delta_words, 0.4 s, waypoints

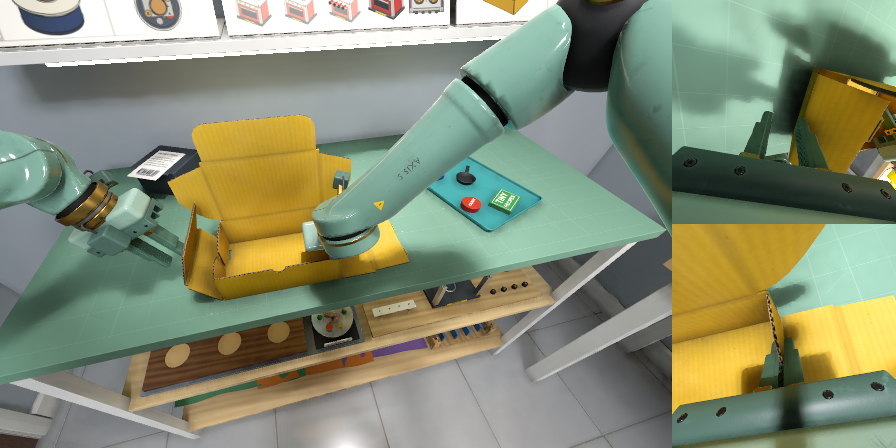R -12 416 364, -12 80 58, 98 0 21, 2. L -283 368 284, 41 91 9, 89 -42 20, 30. Base. Head -11 46. Camera 437, 0 72 70, 100 0 0

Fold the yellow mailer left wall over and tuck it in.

R down 8 tipaway 0 close 2 L right 35 up 19 away 8 tipaway 0 open 1 B500500500
